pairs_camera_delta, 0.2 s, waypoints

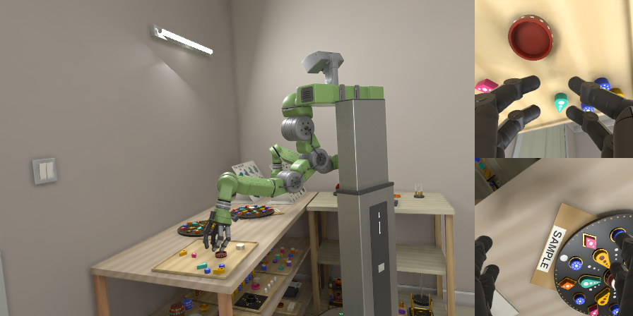R 252 212 1987, 7 99 7, -80 10 -60, 126, tips 18 -74 147, 18 74 147, -18 74 147, -18 -74 147. L -89 346 1277, -20 97 -15, 63 2 -78, 29, tips 18 23 146, 18 -23 147, -18 -23 146, -18 22 146. Base. Camera 497, -7 -99 -7

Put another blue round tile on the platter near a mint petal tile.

R: position x=+0 y=+0 z=+0 rotation rx=+0.1 ry=+0.0 rz=+0.0 | L: position x=+11 y=+12 z=-52 rotation rx=-0.8 ry=+1.5 rz=+0.7 grip=-1 index index_x=+0 index_y=+0 index_z=+0 middle middle_x=+0 middle_y=+0 middle_z=+0 ring ring_x=+0 ring_y=+0 ring_z=+0 | base forward=+0 left=+0 turn_left=+0.0
